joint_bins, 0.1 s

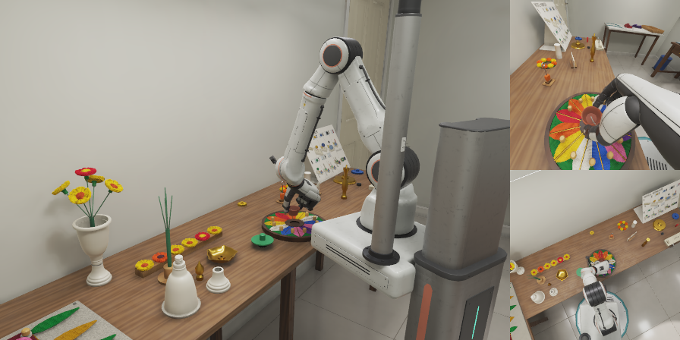R joints -18 26 136 108 -50 26, 538 -18 89, 45 2 -89, 3 -100 -1, 30, tips 21 32 176, 22 102 178, 9 64 89, -14 61 79, -31 59 72. Torso joints 578. Base. Camera -628 860 681, 82 -49 -29, -51 -86 1

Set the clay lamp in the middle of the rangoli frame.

128 128 128 127 128 129 28 128 128 128 128 128 128 128 128 128 128 128 128 128 128 128 128 128 128 128
